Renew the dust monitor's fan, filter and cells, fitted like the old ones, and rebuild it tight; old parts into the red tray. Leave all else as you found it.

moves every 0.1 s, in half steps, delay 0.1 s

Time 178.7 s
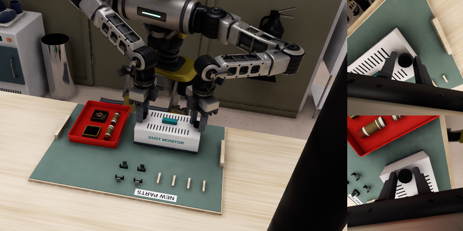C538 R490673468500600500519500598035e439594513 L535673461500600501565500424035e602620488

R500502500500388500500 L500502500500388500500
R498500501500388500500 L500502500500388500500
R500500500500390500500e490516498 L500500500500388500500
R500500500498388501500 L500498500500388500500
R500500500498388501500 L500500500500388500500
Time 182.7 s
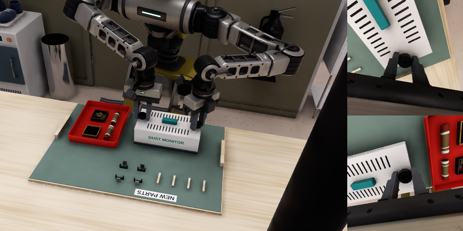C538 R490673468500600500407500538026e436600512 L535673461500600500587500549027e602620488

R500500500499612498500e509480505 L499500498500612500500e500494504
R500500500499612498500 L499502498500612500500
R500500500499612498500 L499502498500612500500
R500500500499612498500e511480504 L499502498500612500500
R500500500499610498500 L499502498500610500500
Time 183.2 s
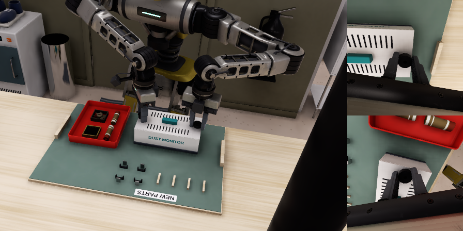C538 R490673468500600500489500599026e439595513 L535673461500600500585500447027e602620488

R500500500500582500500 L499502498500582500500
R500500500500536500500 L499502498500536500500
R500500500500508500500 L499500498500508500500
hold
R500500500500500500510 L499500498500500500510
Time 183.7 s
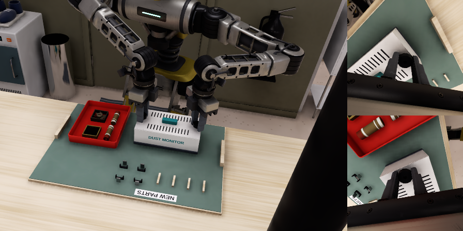C538 R490673468500600500536500593026e440593514 L535673461500600500550500414027e602620488

R500500500500500500509 L499500498501500502508
L498502501500498500500
R500500500500468500500 L501502502500468500500
R500500500500422500500e495508498 L501500502500422500500
R500500500500396500500 L500500500500394500500
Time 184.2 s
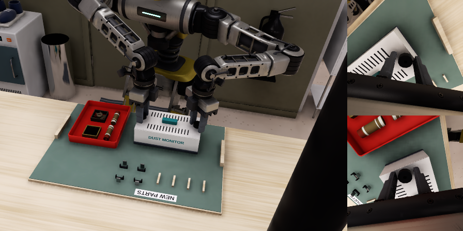C538 R490673468500600500518500598035e439594513 L535674461500600500565500424037e602620488

R500500500498388501500 L500500500500388500500
R500502500498386501500e489518496 L500500500500386500500e500494500
R500500500500386500500 L500500500500386500500
R500500500501386502500e494518496 L500500500500386500500
R499500498501386502500 L500500500500386500500
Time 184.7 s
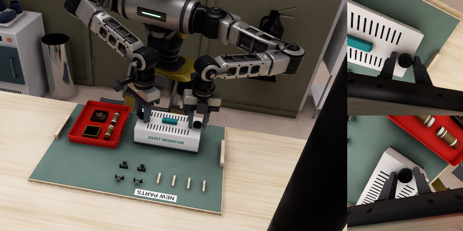C538 R490673468500600500422501563035e436600512 L535674461500600500598500522035e602620488

R500500500500386500500e495512498 L500500500501386502500
R500500500500386500500 L500500500501386502500
R500500500498386501500 L500500500502386499500
R500500500500386500500e493514499 L500500500502386499500
R500500500500386500500 L500500500500386500500
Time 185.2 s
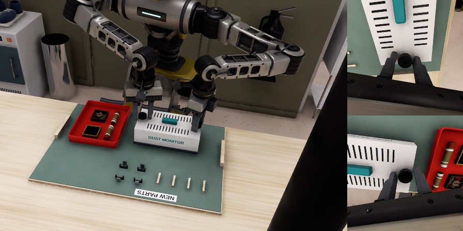C538 R490673468500600499408500460035e434604512 L535674461500600501526499597035e602620488

R500500500500388500500e497508499 L500500500500386500500
R500502500498388501500 L500500500500386500500
R500500500498386501500 L500500500500388500500e503494501
R500500500501386502500 L500500500500388500500
R500500500501386502500e500508500 L500500500500386500500
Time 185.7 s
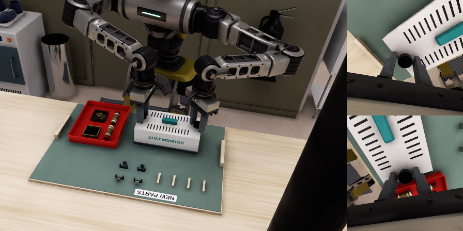C538 R490673468500600500493500400035e433607511 L535674461500600500427500568035e602620488

R502500499500386500500 L500500500500386500500
R500500500498386501500 L500500500501386502500
R498500501498386501500e497506499 L500500500501386502500
R500500500500386500500 L500500500500386500500
R500500500500386500500e500504500 L500500500500386500500e498494501
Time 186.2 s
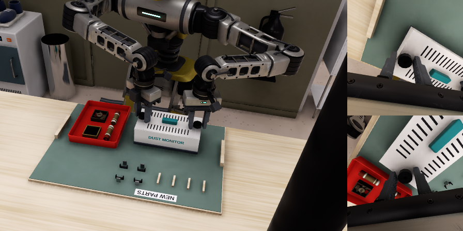C538 R490673468500600499585500448035e433609511 L535674461500600500406500466035e602621488

R500500500500386500479 L500500500500386500479
R500500500500416500500 L500500500500416500500
R500502500500464500500 L498500501500464500500
L498500501500492500500
hold
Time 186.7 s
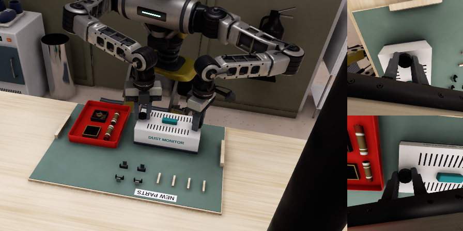C538 R490673468500600500599500516025e432610511 L535673461500600500451500413025e602620488

hold
R500502500500550500500e503490501 L500500500500550500500
R500502500500598500500 L500502500500600500500
R500502500500614500500 L498502501500614500500e503496501
R500502500500610500500 L498502501500610500500
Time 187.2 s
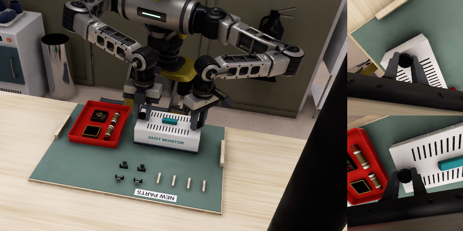C538 R490673468500600500591500458025e433609511 L535674461500600500411500455025e602620488

R500502500500582500500 L500502500500584500500
R500502500500554500500 L500502500500554500500
R500502500500542500500 L500502500500540500500
R500502500500538500500 L500502500500538500500
R500502500500538500500e503492501 L500502500500538500500
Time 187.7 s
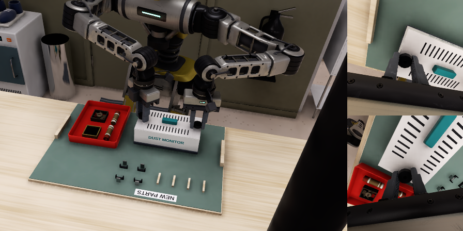C538 R490673468500600499554499416025e433608511 L535674461500600500401500510025e602620488

R500502500500544500500 L500502500500544500500
R500502500502570499500 L500502500500570500500
R500502500501594497500 L500502500500594500500e500496500
R500502500499580498500 L500502500500580500500
R500502500500554500500 L500502500500554500500
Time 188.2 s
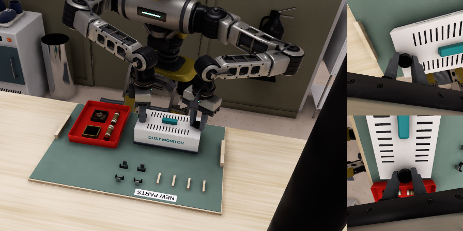C538 R490673468500600500492500400025e433606512 L535674461500600500427499569025e602620488

R500502500500540500500 L500502500500540500500
R500502500500538500500e501492502 L500502500500538500500
R500502500500538500500 L500502500500538500500
R500502500500538500500 L500502500500538500500
R500502500500538500500 L500502500500538500500
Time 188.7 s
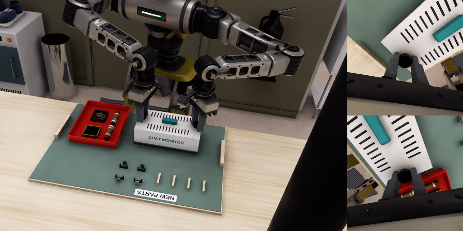C538 R490673468500600500455500411025e434605512 L535674461500600501458499591025e602620488

R500502500500538500500 L500502500500538500500
R500502500500538500500 L500502500500538500500
R500502500500538500500 L500502500500538500500
R500502500500538500500e501492502 L500502500500538500500
R500502500500542500500 L500502500500542500500
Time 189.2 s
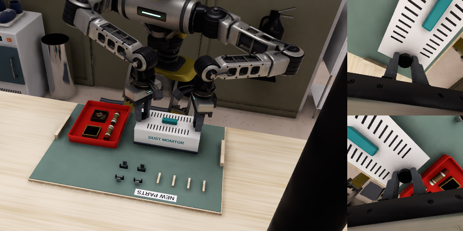C538 R490673468500600500426500433025e434604512 L535674461500600501494499600025e602621488

R500502500500570500500 L500502500498570501500
R500502500499594498500e504486503 L500502500498594501500e499494503
R500502500499580498500 L500502500500580500500
R500502500500554500500 L500502500498554501500
R500502500500540500500 L500502500498542501500
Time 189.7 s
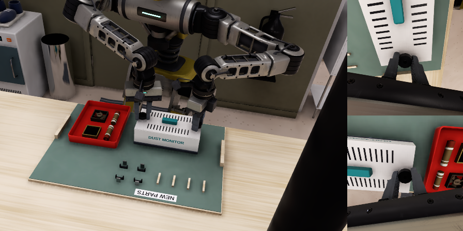C538 R490673468500600499400500493025e435602512 L535674461500600501556499583025e602620488

R500502500500538500500 L500502500500538500500
R500502500500538500500 L500502500500538500500
R500502500500542500500 L500502500500544500500
R500502500500570500500e505488502 L500502500500570500500
R500502500499594498500 L499502498500594500500
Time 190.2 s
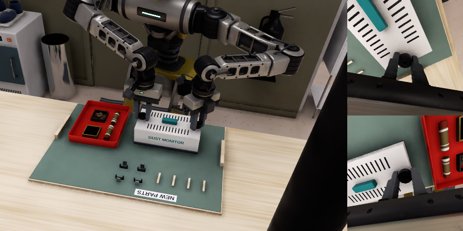C538 R490673468500600500408500539025e436600512 L535674461500600501588500548025e602620488

R500502500499582498500 L499502498500580500500
R500502500499554498500 L499502498500554500500
R500502500499532498500 L499502498500532500500
R500502500499518498500 L499502498500520500500
R500502500501514497500e503492501 L499502498500516500500
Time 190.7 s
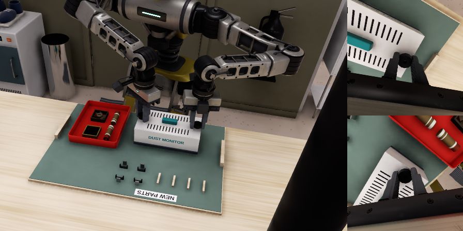C538 R490673468500600499437500577025e436599512 L535674461500600501600500501025e601620488

R500500500500498500500e500500500 L500500500500498500500
hold
hold
hold
hold
R500500500500514500500 L500500500500516500500
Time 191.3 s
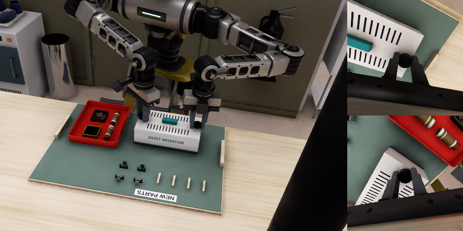C538 R490673468500600500436500577025e436599512 L535674461500600501600500502025e602620488

R500500500500530500500 L500500500500534500500
R500500500500536500500 L500500500500542500500
R500500500500538500500 L500500500500542500500
R500500500500538500500 L500500500500528500500
R500500500500536500500
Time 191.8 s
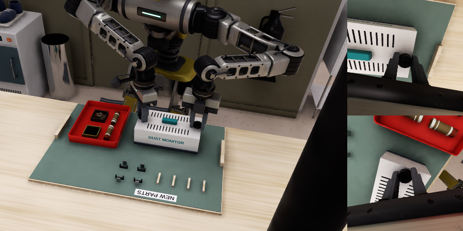C538 R490673468500600500463500593025e437598513 L535674461500600501596500472025e602620488

R499500498500524500500
hold
hold
R500500500500514500500e504490503 L500500500500520500500
R500500500500526500500 L500500500500538500500
